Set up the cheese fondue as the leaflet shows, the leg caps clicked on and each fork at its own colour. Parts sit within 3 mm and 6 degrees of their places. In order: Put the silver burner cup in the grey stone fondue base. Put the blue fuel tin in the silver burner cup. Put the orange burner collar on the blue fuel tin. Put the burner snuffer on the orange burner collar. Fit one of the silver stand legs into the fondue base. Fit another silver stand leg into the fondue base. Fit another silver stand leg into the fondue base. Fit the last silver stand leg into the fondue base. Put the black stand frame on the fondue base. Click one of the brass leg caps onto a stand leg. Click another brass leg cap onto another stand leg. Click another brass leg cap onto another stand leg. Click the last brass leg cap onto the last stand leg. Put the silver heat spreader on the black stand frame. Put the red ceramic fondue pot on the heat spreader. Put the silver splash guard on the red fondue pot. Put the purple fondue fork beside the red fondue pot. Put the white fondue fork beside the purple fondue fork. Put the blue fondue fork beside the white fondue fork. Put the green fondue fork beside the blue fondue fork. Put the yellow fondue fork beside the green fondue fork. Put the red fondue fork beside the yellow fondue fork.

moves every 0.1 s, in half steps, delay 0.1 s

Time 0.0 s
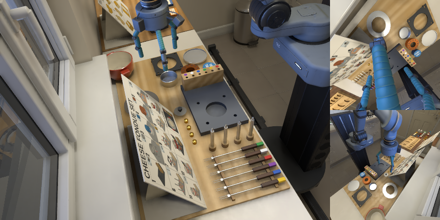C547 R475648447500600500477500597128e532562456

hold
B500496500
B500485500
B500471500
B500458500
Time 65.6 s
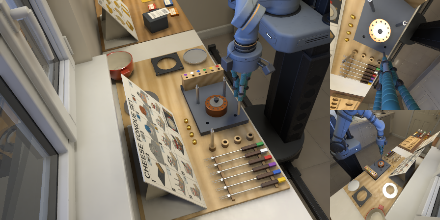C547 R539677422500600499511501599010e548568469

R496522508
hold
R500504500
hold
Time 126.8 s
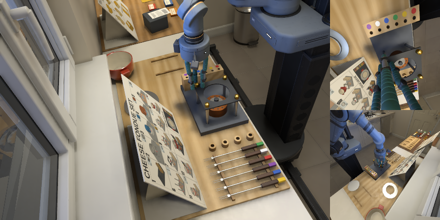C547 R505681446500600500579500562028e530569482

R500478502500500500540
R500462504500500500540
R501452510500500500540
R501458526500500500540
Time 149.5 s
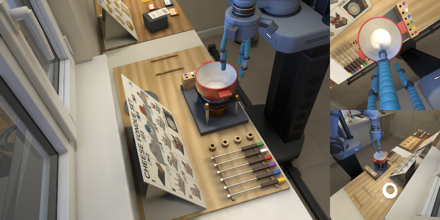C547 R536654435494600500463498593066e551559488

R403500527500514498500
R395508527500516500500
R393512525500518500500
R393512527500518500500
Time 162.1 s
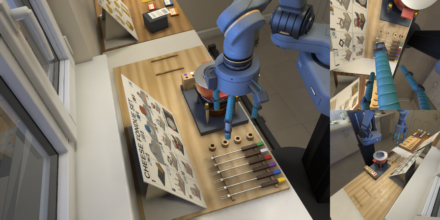C547 R526651371500600500538500592106e560561418

B484557475
B484552477
B484547479
B485541481
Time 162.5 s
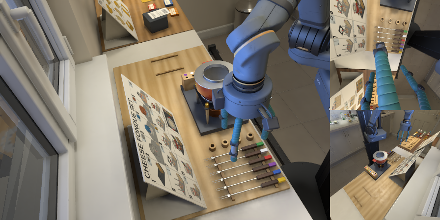C547 R528651355500600500545500589106e565561398

B487535484
B489528487
B491522490
B494515493
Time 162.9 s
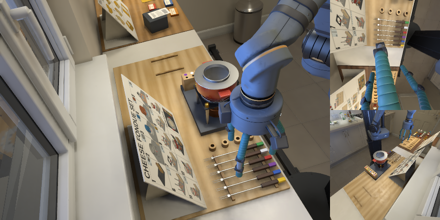C547 R530652345500600500549500587106e569561385

B497508497
hold
hold
hold
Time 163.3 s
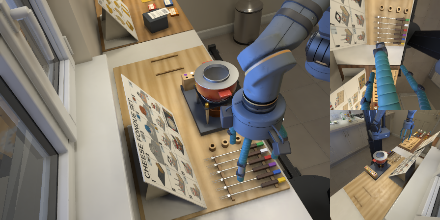C547 R530651343500600500550500587106e570561381

hold
hold
R502510504500502500460
R504522512499504503460
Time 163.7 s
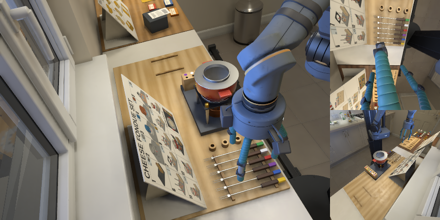C547 R530652343500600500550500587106e570561382

R508542521497508504460
R511558526498510505460
R511576535498514505460
R513588540496516506460
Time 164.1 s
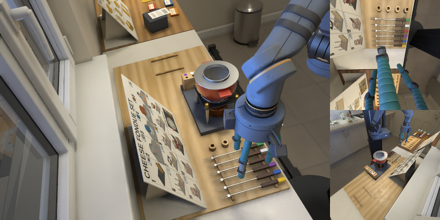C547 R532662348497600500556502583078e572562384

R515592544495516509460
R517592543495516509460
R516590541495516507468
R515590539496516506500
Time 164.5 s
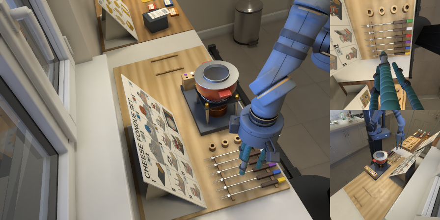C547 R535683357491600498565507575042e571566385

R511580532496512506500
R510566524498510505500
R507544514499506503500
R504528507
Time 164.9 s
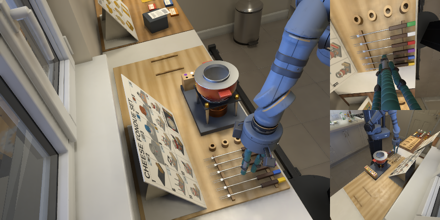C547 R537699363487599497572511569023e569574384

hold
R501504502
R500500500
hold
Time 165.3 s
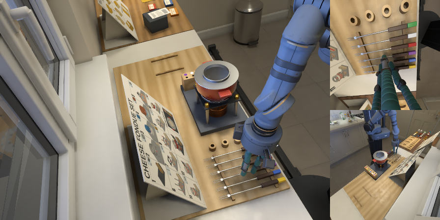C547 R538702364487599497572512569023e568577383

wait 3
R498500501
hold
R498500501
hold
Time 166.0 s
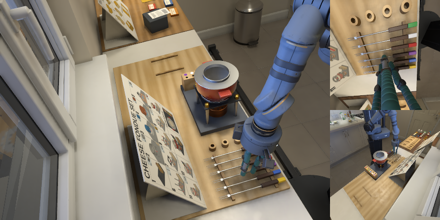C547 R537702364487599497572512569023e568577383

hold
R501506502
R501516502498502501500
R498526501
R498532501
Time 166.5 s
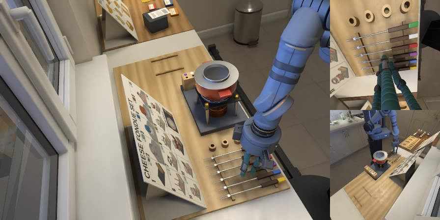C547 R537704364487599497572512568023e567578383

R500528500
R499518498
R500508500
hold
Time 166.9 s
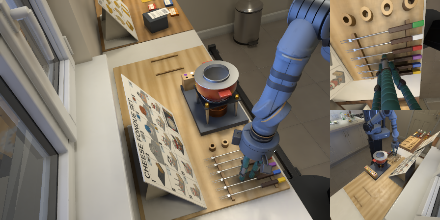C547 R537710364487599496572512568023e566583382

hold
R500500500500500500477
hold
hold
hold
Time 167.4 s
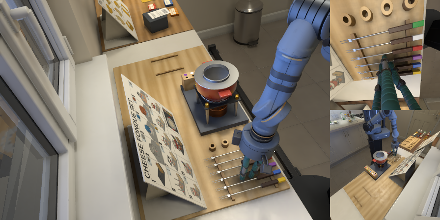C547 R537710364486599496572512568017e566583382

hold
hold
hold
hold
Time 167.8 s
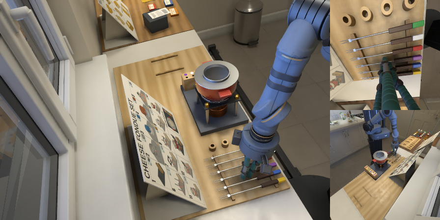C547 R537710364486599496572512568009e566583382

hold
hold
R497488499
R493474499500502500500
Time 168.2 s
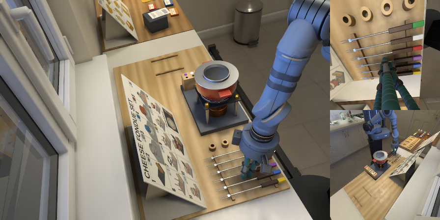C547 R537710364486599496572512568008e566583382

R491462500492510497500
R489454501484518495500e487454529
R483448502479522495500e508464547
R482442504477524494500
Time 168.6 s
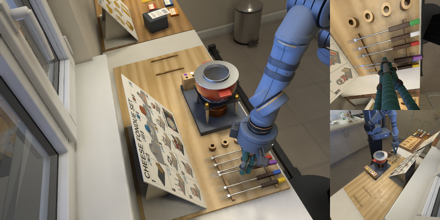C547 R535702364487599491577515562008e565576386

R485436505475526494500
R481434507472526494500
R479438512472526494500
R479440517472526494500
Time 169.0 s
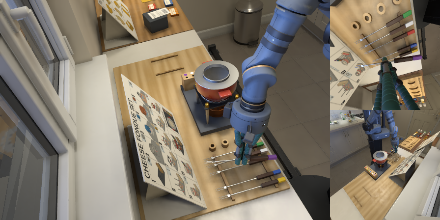C547 R531688366488596476588521542008e571570399

R479440521472526494500
R479442526475526494500
R479446530475528494500
R478448533474528493500
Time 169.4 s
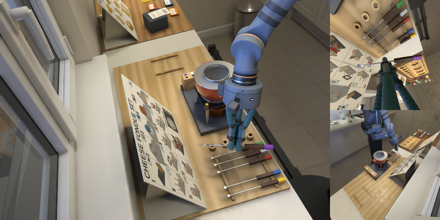C547 R527675370486590459595524519008e577567411

R478448537474526493500
R479452539474526493500
R478456542475526494500
R480458545475526494500
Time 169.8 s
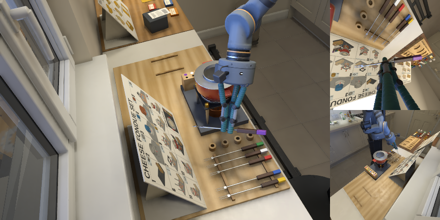C547 R522664378480582446598520495008e582566420

R479460548475526494500
R478462551474526493500
R479466553474528493500
R480468554475528494500
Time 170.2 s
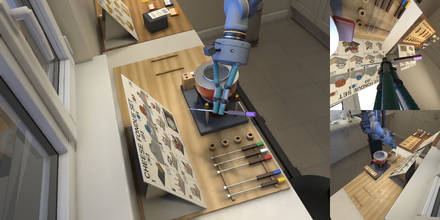C547 R518654389472572436595512472008e584566429

R481472556475526494500
R481474556475526494500
R480476559475526494500
R481478561475526494500
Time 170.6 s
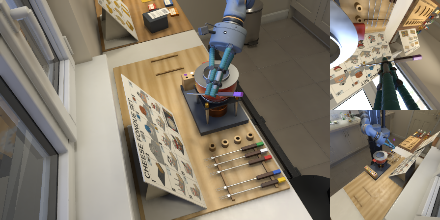C547 R514649399463562431589502454008e586568437

R481482561475526494500e510524538
R481484561475528494500e507522537
R484486562475528494500e506518535
R480488563475528494500
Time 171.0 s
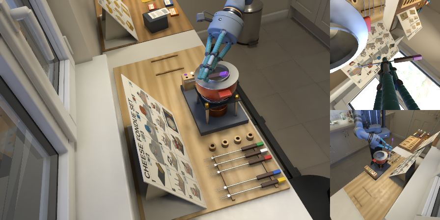C547 R509643414449548429576486437008e587572446

R483492564475526494500
R483494564475526494500
R484498566475528494500
R484500566475528494500
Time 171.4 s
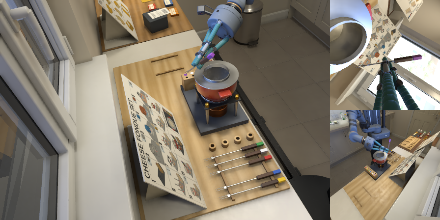C547 R505641429437537432561469427008e588576453

R484502566475528494500
R484506563475526494500
R484510563477526494500
R485514565475528494500
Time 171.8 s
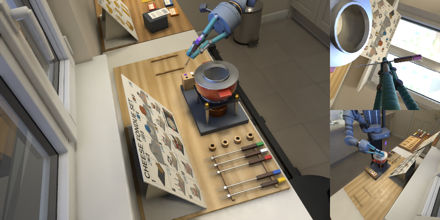C547 R502642443425528439544452424008e588581460

R487518564475528494500
R486522563474528493500
R487528560476528492500e501528520
R488536557477528494500
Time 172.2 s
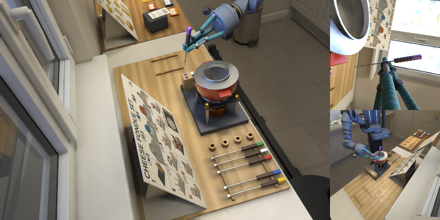C547 R499646457415520451526436428008e588586466

R493540548477528494500
R492544538477528494500
R493542526477528494500
R496536515474528493500
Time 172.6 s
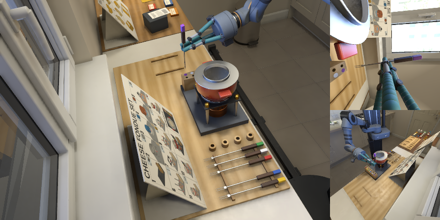C547 R496654468408517466509422438008e587593470

R499528507481520494500
R501518502
R500508500
R500502500500500500500
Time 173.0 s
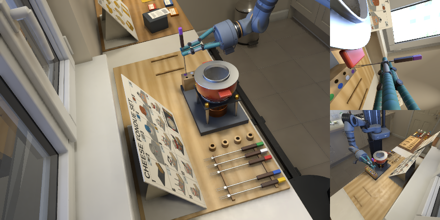C547 R496661471404516477498415448008e584596470

hold
hold
hold
hold
